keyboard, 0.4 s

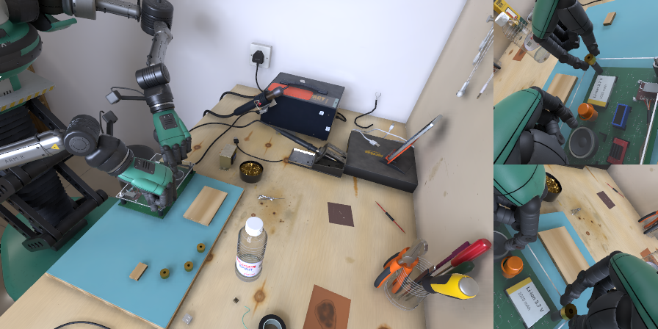R -159 494 443, 0 100 -1, 99 0 15, 0, tips 4 36 125, 26 54 126, 6 44 74, -10 41 65, -22 39 59. L -164 496 578, 0 100 0, -52 0 86, 32, tips 15 -15 125, 15 -79 125, 6 -43 74, -10 -40 66, -22 -39 60. Base. Camera 558, 5 64 77, 100 -7 0

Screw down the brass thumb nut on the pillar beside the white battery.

R> thumb 4 -2 -1 index -5 2 0 L> index 0 0 1
